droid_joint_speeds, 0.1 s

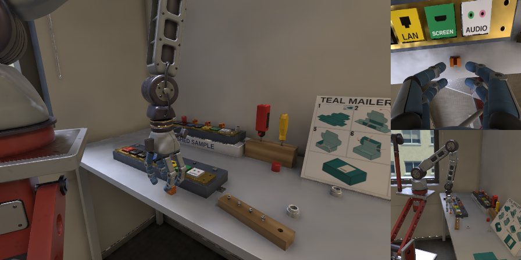R joints 83 46 144 0 -11 72, 260 -308 49, 0 -1 -100, -91 -41 0, 36, tips 19 -26 146, 18 26 146, -18 26 146, -18 -26 147. Torso joints 513. Camera -221 -188 324, 88 -39 -25, -41 -91 -1

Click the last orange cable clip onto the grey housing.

[-0.02, 0.17, -0.05, 0.00, -0.13, 0.02, 0.71, 0.000, 0.000, 0.000, 0.000, 0.000, 0.000, 0.000, 0.000, 0.000, 0.000, 0.000, 0.000, 0.000]
